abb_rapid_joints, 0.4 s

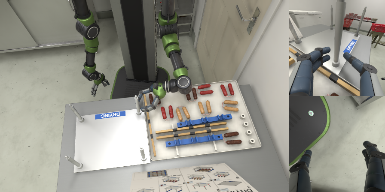R joints 38 -4 28 -1 -54 -1, 146 -272 412, 14 -10 -99, 81 -57 17, 126, tips 0 -75 146, 12 74 147, -12 74 147. L joints 20 -11 97 76 -105 2, 471 126 853, 68 -68 -27, -71 -70 -2, 32, tips 0 25 146, 12 -24 147, -12 -24 146. Torso joints 607. Base. Camera 959 276 1820, -49 -13 -87, -15 99 -6
T_ROB_R: MoveAbsJ [37.5,-4.0,27.9,-1.4,-54.0,-1.4], vmax, fine, tool0;
T_ROB_R: g_MoveTo 126.1;
T_ROB_R: Set_thumb [0.0,-74.9,145.6];
T_ROB_R: Set_index [11.5,73.7,146.7];
T_ROB_R: Set_middle [-11.5,73.7,146.7];
T_ROB_L: MoveAbsJ [20.3,-10.7,97.3,75.6,-105.1,2.1], vmax, fine, tool0;
T_ROB_L: g_MoveTo 32.4;
T_ROB_L: Set_thumb [0.0,25.2,145.5];
T_ROB_L: Set_index [11.5,-24.4,146.6];
T_ROB_L: Set_middle [-11.5,-24.2,146.5];
Set_torso [607.2];
Set_base [0.0,0.0,0.0];

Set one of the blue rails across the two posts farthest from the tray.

T_ROB_R: Set_thumb [0.0,-74.8,145.6];
T_ROB_R: Set_index [11.5,73.6,146.8];
T_ROB_R: Set_middle [-11.5,73.6,146.8];
T_ROB_L: MoveAbsJ [35.0,-14.2,112.0,66.4,-111.7,0.8], vmax, fine, tool0;
T_ROB_L: g_MoveTo 32.1;
T_ROB_L: Set_thumb [0.0,24.6,145.5];
T_ROB_L: Set_index [11.5,-24.6,146.5];
T_ROB_L: Set_middle [-11.5,-24.4,146.4];
Set_base [0.0,-0.1,0.0];
